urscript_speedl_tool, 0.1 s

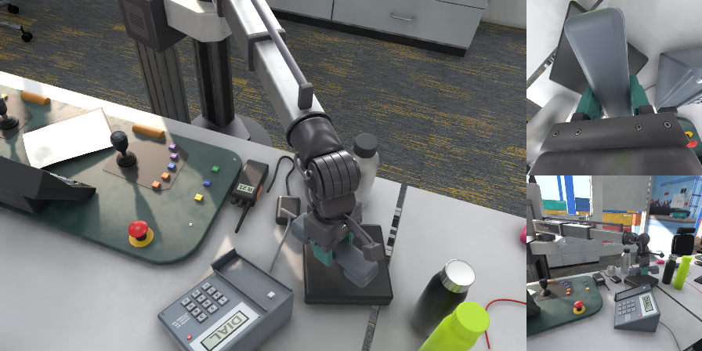R 126 721 415, 10 99 -13, -74 -1 -68, 44. Base. Camera 843, 0 78 63, 100 0 0

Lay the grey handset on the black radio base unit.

speedl(in_tool([0.096, -0.145, 0.016, 0.06, -0.38, -0.04]), a=5)
rq_move(163)
set_base([0.000, 0.000, 0.00])
